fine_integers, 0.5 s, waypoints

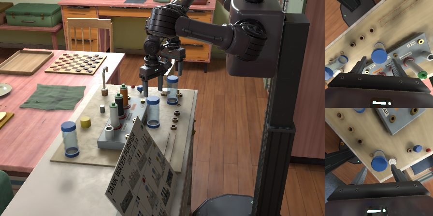R 382 -185 179, 0 0 -100, 86 -51 0, 71. L 441 42 180, 0 0 -100, 62 78 0, 72. Base. Camera 179 1505 922, 13 -86 -49, -99 -15 0
38243,-18492,17883,-27235,-15562,9,7140,44089,4222,18037,-10358,-29649,-23,7208,0,0,0

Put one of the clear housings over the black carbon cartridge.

38299,-18318,17944,-27222,-15571,-6,7140,44182,4478,13639,-10260,-29751,37,7207,-3,-3,-2
